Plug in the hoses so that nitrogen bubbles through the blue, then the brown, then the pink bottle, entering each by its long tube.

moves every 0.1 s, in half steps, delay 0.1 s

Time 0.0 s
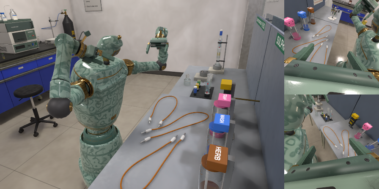C525 R452566497572554544566468432110e412590424 L519574569475545414404501528110e532616642

hold
R497496501 L497496501e495494507
R497486503e484486502 L497486503e488480519
R494474504e474476504 L495472502e480464526
R494462504499500497500e471468507 L495462502499500497500e477452527
R495454502e473460508 L495452502e480446522
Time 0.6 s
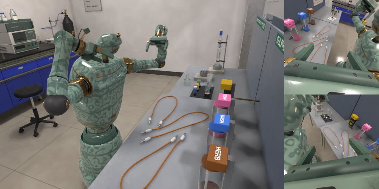C525 R451560497572553544566467432110e407585425 L518568569476545414404502528110e529609647

R497450501e479456508 L497448503e484444513
R500450500e479456508 L499450502e484446513
R500460500e480464507 L500460500e484454513
R498464499e482466507 L500462500e485460509
R500460500e482462507 L500460500e485456509
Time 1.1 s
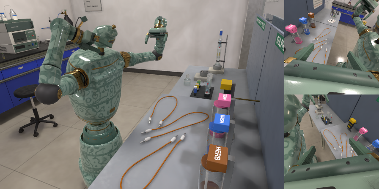C525 R451548497572553544566467432110e401574427 L518556570476545414404502528110e525595650

R499458502e482460507 L497458501e485454509
R497458501e483460508 L497458501e486454507
R500454500e483458508 L500454500e487450505
R501456498e483458508 L503456499e486452507
R500458500e484460506 L500456500e488452508
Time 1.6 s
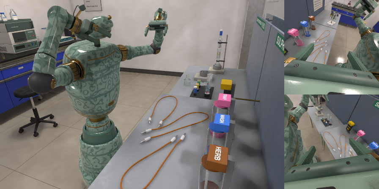C525 R451536497572553544566467432110e397563429 L518544570476545414404502528110e521581652

R500462500e486462507 L500462500e489458506
R500460500e489462506 L500462500e489458504
R501460498e486460507 L501460498e489456504
R501458498e486460507 L501458498e489454504
R501462498e486460507 L503462499499500502500e489454506
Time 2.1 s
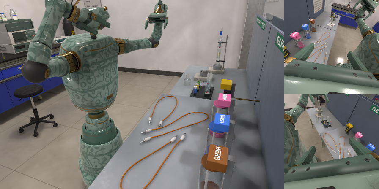C525 R451525497572553544566467432110e393552431 L518533569476545414404502528110e518569653

R503470499e485466504 L503470499e487460510
R503482499499500502500e488478503 L502482501e490472509
L500492500e497488503
L501498498502500501500e500496500
hold
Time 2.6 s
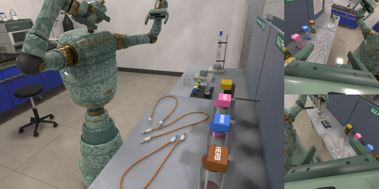C525 R452521497572554544566467432110e391547432 L519529569475545414404500528110e516563655

hold
hold
B501499500
R500498500 B503495501
B506489502
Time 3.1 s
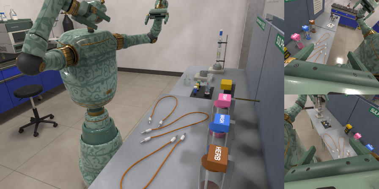C525 R452520496572554544566467432110e391547430 L519529568475545414404501528110e516562654

B510483503
B513477503
B516473504
B519468505
B521464506
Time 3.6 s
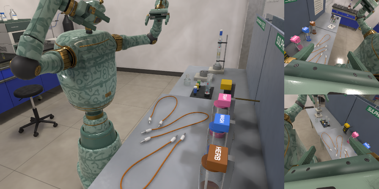C525 R453520481571554545567467433110e393547415 L519529555476545414404501527110e515562640

B523460507
B526457507
B527454507
L500500500 B529451508
B529451508
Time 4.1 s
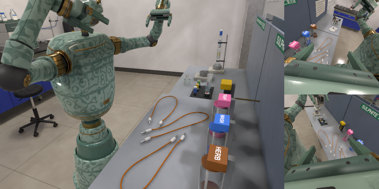C525 R456520451570554547569467436110e398547386 L520529526479545413403501524110e513562615

B530449508
B530450508
B530450509
B528451508
B527453508
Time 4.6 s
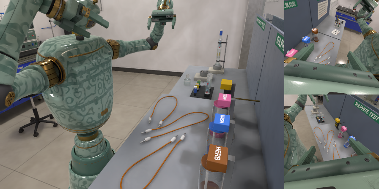C525 R460520423568554549571467438110e404547354 L521529500482545413402500521110e512562586

B526456507
B525459507
B522463506
B520466505
B517470505
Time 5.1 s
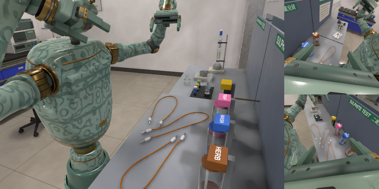C525 R464520399567554551572467439110e410547328 L524529477484545412402500519110e512562563

B514476504
B511482503
B508487502
B504492501
hold
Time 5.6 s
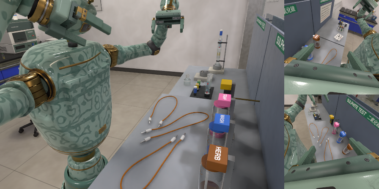C525 R466520389566554552573467440110e412547317 L525529468485545412402500518110e512562553

hold
hold
hold
hold
hold
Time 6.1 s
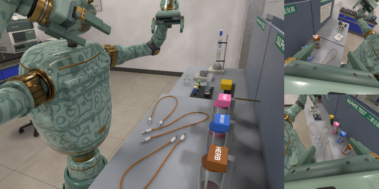C525 R466520389566554552573467440110e412547317 L524529468485545412402501517110e512562553

hold
hold
hold
hold
R509516508499500502460 L512498507
R521534518498500504460 L529498515
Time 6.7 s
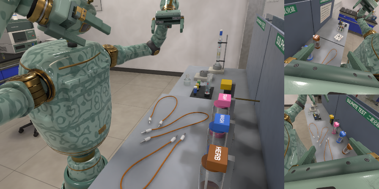C525 R466521389566554551573467440108e413547317 L525529468485545412402501518110e512562553

R533550525497500507460 L541500520
R539564532496498509463 L549500523
R543574536496498509500 L546500524
R548580540498500510500 L542500523
R552584542498500510500 L538498519
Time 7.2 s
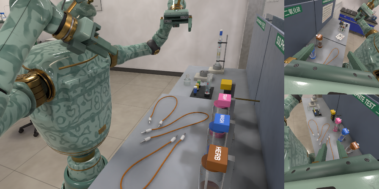C525 R478540398561561550576472442032e422552319 L538529475484545412402500518110e513561552

R552584542495498511500 L529500513
R551584539495498511500 L517500507
R550586541495500511500
R550586541495500511500
R550584541496500509500
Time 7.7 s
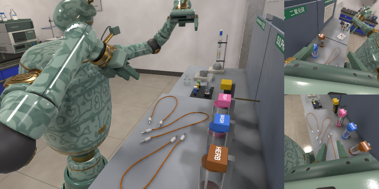C525 R491562409554569549580478444032e438560324 L542529477485545412402500518110e513560551

R550584541496500509500
R552584540495500511500
R551584539495498511500
R550584541495498511500
R550584541495500511500
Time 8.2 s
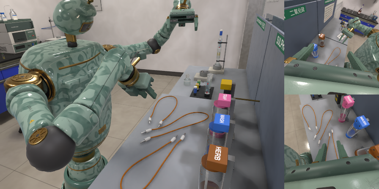C525 R504585420545576547583484446032e452569334 L542529477485546412402500517110e513560551

R550584541496500509500
R551584539496500509500
R551584539495500511500
R549584538495500511500
R549584538496500509500
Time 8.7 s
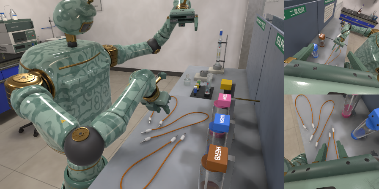C525 R519609432536582544585490448032e463578348 L542529477485546412402500517110e513560551

R549584538496498509500
R548584540495498511500
R542582538496500509500
R537580536496500509500
R530570531497500507500
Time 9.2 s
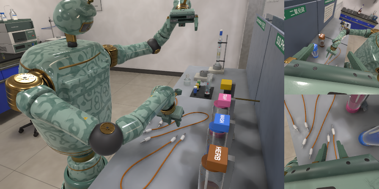C525 R531632443527587541586497449032e471586366 L542529477485545412402500517110e513560551

R523560527497500507500
R515548520
R510536513498500504500
R504518506
R501506503
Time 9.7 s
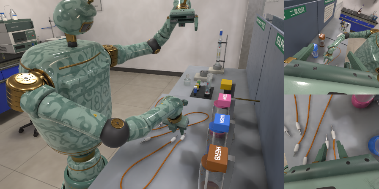C525 R536646449522589539587500450032e472590377 L542529477485545412402500517110e513560551

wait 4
L497498501
R498498499
hold
L498498499
R500498500
hold
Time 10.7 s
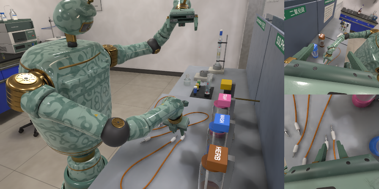C525 R537646449522589539586500450032e472590377 L542529477485545412402500517110e513560551

R504504506500500500496
R515516515
R523526523
R526532531
R523538527
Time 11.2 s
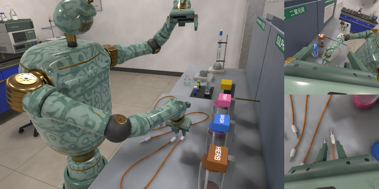C525 R541651453522590539586500450028e473592387 L542529477485545412402500517110e513560551

R513540516
R504534506
R501526503
R499516502
hold
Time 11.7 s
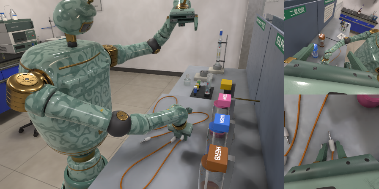C525 R544659456523589539586500450029e473594395 L542529477485545412402500517110e513560551

R500502500
hold
R499502502500500500472
hold
hold
hold
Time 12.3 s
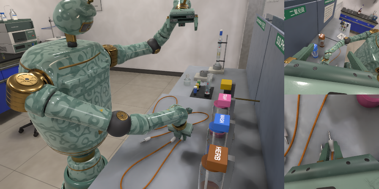C525 R544659455523589538586499450015e473594395 L542529477485545412402500517110e513560551

hold
hold
R494482499501502503500
R488460497501504503500e502496466
R486438492500510500500e504488451
R481422488500520500500
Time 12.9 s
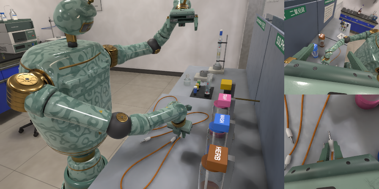C525 R542651455524589538584500446015e473593388 L542529477485545412402500517110e513560551

R478410486500528500500
R476404485500534500500
R473402482499536502500
R472404475499536502500
R471408461499536502500
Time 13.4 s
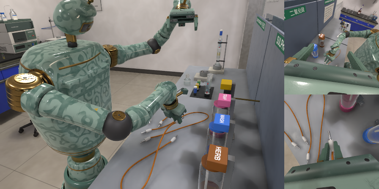C525 R534626450535589529563500423015e475581374 L542529477485545412402500518110e513560551

R472416449499536502500e498456455
R470428433499536502500e490462448
R470440419497536501500e482462440
R472456409497538501500
R475470402499538502500
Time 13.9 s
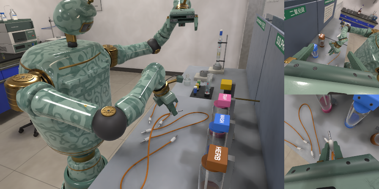C525 R526608431543589515533500406015e471571358 L542529477485545412402500518110e513560551

R476486398499536502500
R477496396497536501500e459482434
R479500393497538501500e455476437
R479502393499538502500e450482439
R481504394499536502500
